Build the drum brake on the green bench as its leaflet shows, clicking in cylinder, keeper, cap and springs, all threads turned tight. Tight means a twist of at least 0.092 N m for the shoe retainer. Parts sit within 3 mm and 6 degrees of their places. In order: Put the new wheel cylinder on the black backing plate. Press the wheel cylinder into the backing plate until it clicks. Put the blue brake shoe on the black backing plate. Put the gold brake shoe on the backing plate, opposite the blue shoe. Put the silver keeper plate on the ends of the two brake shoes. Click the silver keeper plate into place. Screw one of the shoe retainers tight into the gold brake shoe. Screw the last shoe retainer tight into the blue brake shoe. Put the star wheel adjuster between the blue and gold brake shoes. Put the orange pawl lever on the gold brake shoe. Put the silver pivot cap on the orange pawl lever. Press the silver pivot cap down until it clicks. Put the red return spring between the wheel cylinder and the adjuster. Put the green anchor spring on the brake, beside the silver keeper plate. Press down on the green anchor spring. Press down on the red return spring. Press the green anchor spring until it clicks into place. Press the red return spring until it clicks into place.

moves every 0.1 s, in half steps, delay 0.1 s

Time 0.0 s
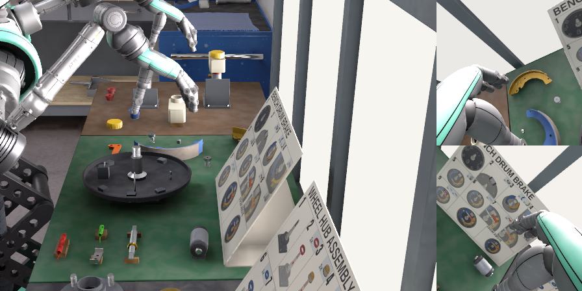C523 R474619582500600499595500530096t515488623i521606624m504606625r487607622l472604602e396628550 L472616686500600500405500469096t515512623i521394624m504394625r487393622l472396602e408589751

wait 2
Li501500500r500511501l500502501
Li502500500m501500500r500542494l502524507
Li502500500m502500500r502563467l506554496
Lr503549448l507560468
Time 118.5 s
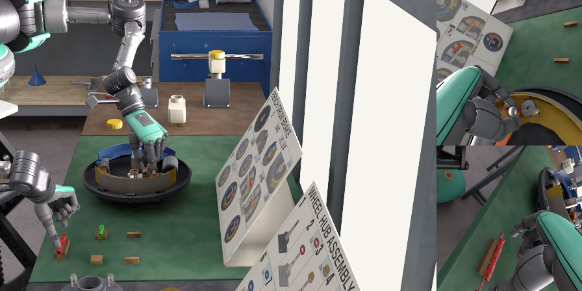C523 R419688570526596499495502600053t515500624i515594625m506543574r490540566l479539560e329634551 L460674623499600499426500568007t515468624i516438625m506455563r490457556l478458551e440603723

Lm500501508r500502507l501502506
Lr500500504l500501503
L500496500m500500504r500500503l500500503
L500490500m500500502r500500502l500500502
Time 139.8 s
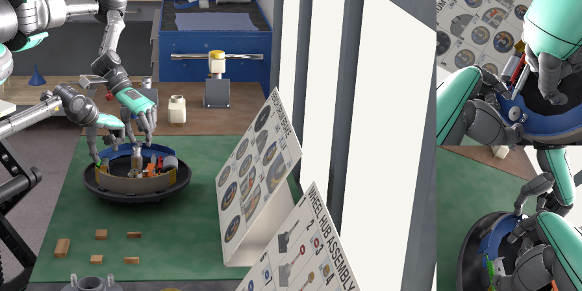C523 R433673645507599508558490580035t514512624i515581626m506543574r490540566l478539560e355641567 L451673664510599493421512560025t514479623i515423625m506456574r490460566l479461560e422604764

R513522506506528497500 Lt502506502
R511524506504522497500t503505500 L509540504t503507503
R511526506504516497500 Lt503509503
R509528504504510499500t506508501 Lt503512503
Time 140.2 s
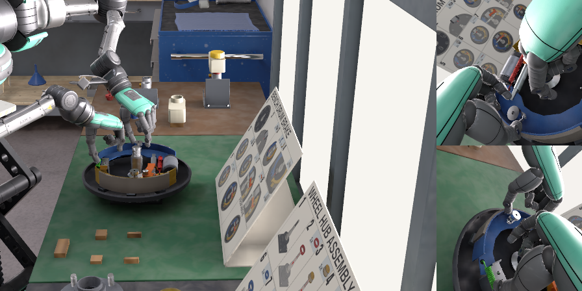C523 R435673645511599508572486568040t511507624i515581626m506543574r490540566l478539560e353644568 L451674664510599493421512560019t517474623i515423625m506456574r490460566l479461560e422604764

Rt507510501 Lt497516502
Rt507513501 Lt495516501
Rt507514501 Lt493516500
Rt508515501 Lt491518500
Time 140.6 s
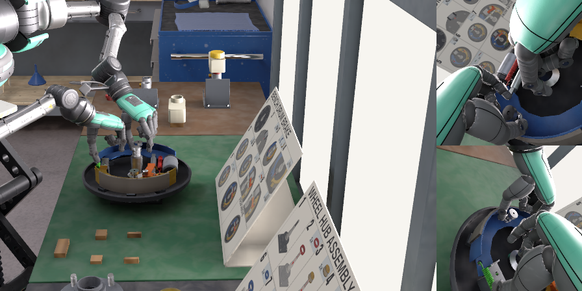C523 R436673645511599507575487565041t512506624i515581626m506543574r490540566l478539560e353644568 L452677663511599493420513559022t522477625i515423625m506456574r490460566l479461560e423605763

Rt508516501 Lt490519499
R503526506t509517500 Lt489520499
R501518506t509518500 Lt488520499
R501508508t509519500 Lt487521499
R502496510t509519499 Lt486522498
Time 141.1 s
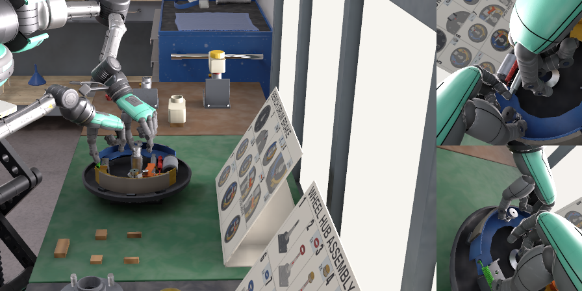C523 R435673644510599506575488565039t513508624i515581626m506543574r490540566l478539560e353644568 L452677662511599492420513559023t520478625i515423625m506456574r490460566l479461560e423606763

R501484506 Lt485522498
R497478486t500502499 Lt485522498
R493478463t495490501 Lt484522498
R491482441t494488501 Lt483522497
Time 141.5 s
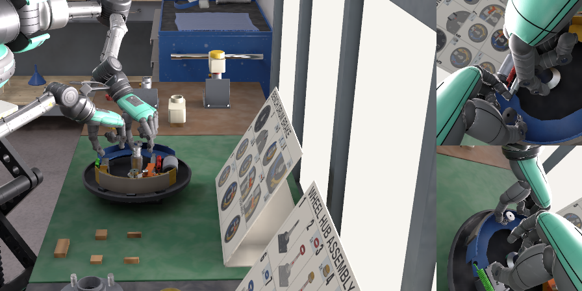C523 R436671644511599509574486565022t521525624i515581626m506543574r490540566l478539560e352644567 L453677662510599492420513559026t520480624i515423625m506456574r490460566l479461560e423606763

R500484425 Lt482523497
R526490424t498496500 Lt482523497
R556494439t499498500 Lt482524497
R580498483 Lt482523496
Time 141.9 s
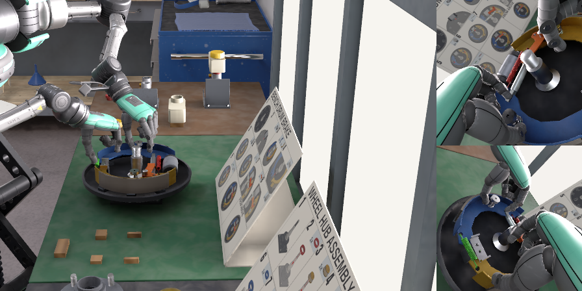C523 R436668628512599509574485565033t516514625i515581626m506543574r490540566l478539560e346640560 L452676662511599492420513559026t518481624i515423625m506456574r490460566l479461560e423605763

R593502529 Lt482521496
R593506560 Lt482519496
R587508571 Lt483517497
R580508577 Lt483516497
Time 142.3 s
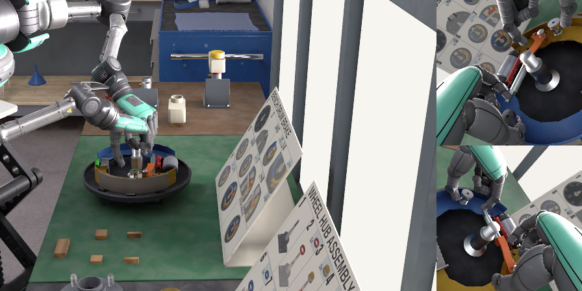C523 R455668630511599510574485566034t515513625i515581626m506543574r490540566l478539560e360639569 L452676662510599492420513558026t517480624i515423625m506456574r490460566l479461560e423605763

R573510576 Lt482515497
R559512566 Lt482514497
R545512555 Lt483514497
R527510538
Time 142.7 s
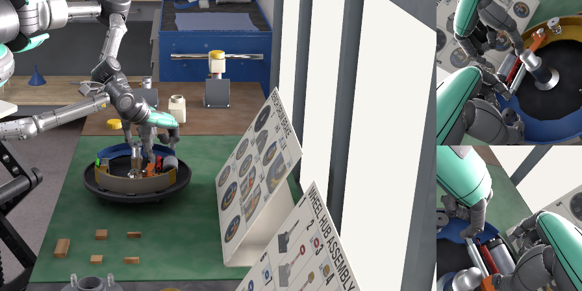C523 R470670643510599510574486566034t515513625i515581626m506543574r490540566l478539560e374636584 L452676662510599492420513558023t517478622i515423625m506456574r490460566l479461560e423605763

R514510522
R506514511
R503516506 Lt484516499
R501518504
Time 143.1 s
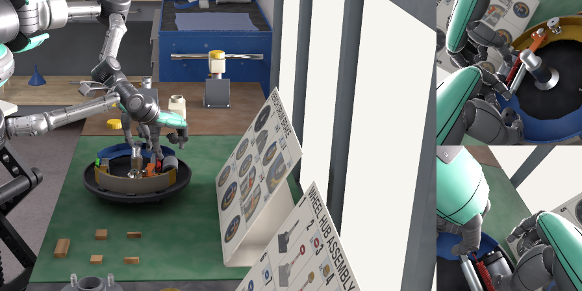C523 R474672648511599510574485565035t515512625i515581626m506543574r490540566l478539560e377636590 L452676662510599492420513559022t516476621i515423625m506456574r490460566l479461560e423605763

R501524504
R501526504
R501530504
Lt485517500
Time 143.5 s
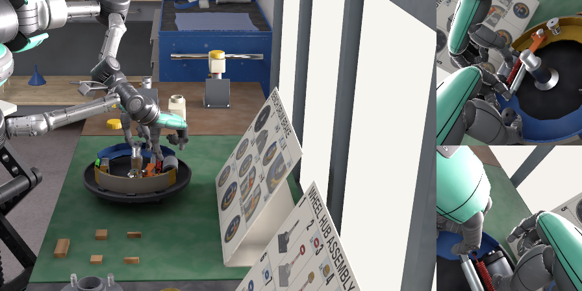C523 R474673648511599509574485565034t515513624i515581626m506543574r490540566l478539560e377636590 L452676662511599492420513559021t516475621i515423625m506456574r490460566l479461560e423605763

R503526504 L505512517t486517500
R503518504 L506502519
R501508504 L504490520
R501496504 L503476518
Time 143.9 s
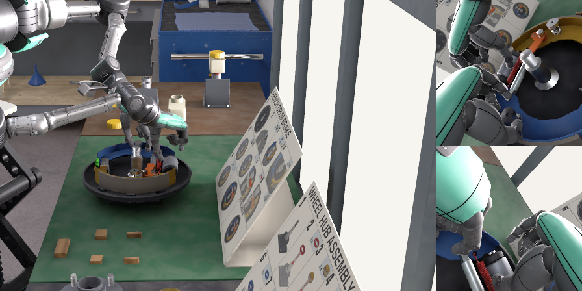C523 R474673648510599509574486566034t515513624i515581626m506543574r490540566l478539560e378636591 L452676662510599492420513559021t516475621i515423625m506456574r490460566l479461560e423605763

R498484502 L501466516
R494470499 L502458520
R485462495e494488477 L503456526t503501502
R469458477 L506452544t510494503
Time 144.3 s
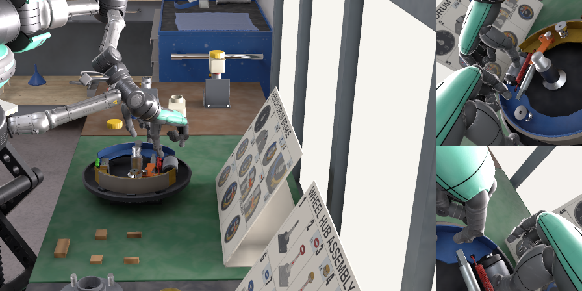C523 R474670649511599509574486566034t515513625i515581626m506543574r490540566l478539560e377635589 L452670666510599492420513559036t503491621i515423625m506456574r490460566l479461560e419604767

R454458462 L510446561t511492503
R436462451 L513440579
R424466445 L515440589
R419472440 L514448585
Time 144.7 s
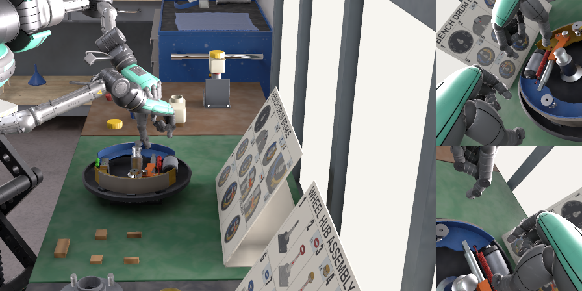C523 R465661641512599509574485565034t515513625i515581626m506543574r490540566l478539560e371635578 L455658678511599492420513559029t514484624i515423625m506456574r490460566l479461560e406603778

R417478438 L511458571e426514530
R419482436 L508472551e450514518
R421488438 L506482533
R428492444 L503492516
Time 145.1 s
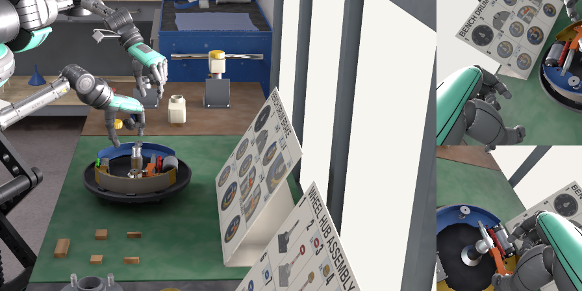C523 R447656629513599509574485565034t515513625i515581626m506543574r490540566l478539560e356636564 L457649693511599492420513559029t515483625i515423625m506456574r490460566l479461560e390605785

R440494454
R457494467 L500500500
R472498479
R488498490
